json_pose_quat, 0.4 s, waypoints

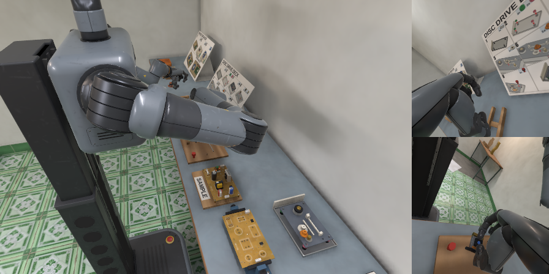R 319 171 98, 8 5 -100, -80 60 -4, 4, tips 17 31 108, 25 57 109, 6 45 64, -14 42 57. L 360 619 151, 20 28 -94, -74 -59 -33, 20, tips 17 -21 108, 26 -71 109, 6 -44 74, -13 -40 66. Base. Camera 132 -642 714, 23 77 -60, 96 -29 0
{"right": {"position": [0.319, 0.171, 0.098], "rotation": [0.047, -0.446, 0.894, 0.003], "gripper": 0.004, "thumb": [0.017, 0.031, 0.108], "index": [0.025, 0.057, 0.109], "middle": [0.006, 0.045, 0.064], "ring": [-0.014, 0.042, 0.057]}, "left": {"position": [0.360, 0.619, 0.151], "rotation": [0.171, -0.891, 0.418, -0.030], "gripper": 0.020, "thumb": [0.017, -0.021, 0.108], "index": [0.026, -0.071, 0.109], "middle": [0.006, -0.044, 0.074], "ring": [-0.013, -0.040, 0.066]}, "base": [0.000, 0.000, 0.000]}

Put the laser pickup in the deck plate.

{"right": {"position": [0.360, 0.089, 0.105], "rotation": [0.116, -0.248, 0.961, 0.027], "gripper": 0.000, "thumb": [0.018, 0.040, 0.104], "index": [0.024, 0.049, 0.105], "ring": [-0.013, 0.042, 0.057]}, "left": {"position": [0.359, 0.620, 0.150], "thumb": [0.017, -0.022, 0.108], "middle": [0.006, -0.044, 0.075], "ring": [-0.013, -0.041, 0.066]}}
